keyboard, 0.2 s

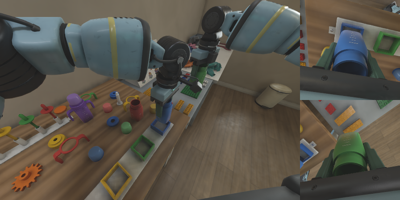R 226 240 427, 2 100 1, 87 -2 50, 54. L 54 295 264, 1 100 0, -62 1 -79, 54. Base. Head -7 43. Camera 1290, 0 68 73, 100 0 0

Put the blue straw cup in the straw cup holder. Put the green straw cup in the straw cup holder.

R> x5 L> a2 f4 x5
